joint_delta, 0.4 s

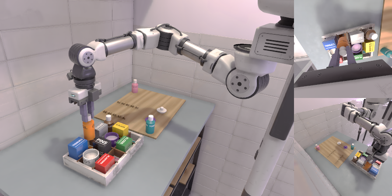R joints 11 104 -95 95 104 -84 73, 671 319 168, -1 0 -100, 16 -99 0, 21. Torso joints 658. Base. Camera 140 711 562, 52 -74 -44, -80 -60 6

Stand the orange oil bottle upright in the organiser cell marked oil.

R498484482504481520504479 B500500500
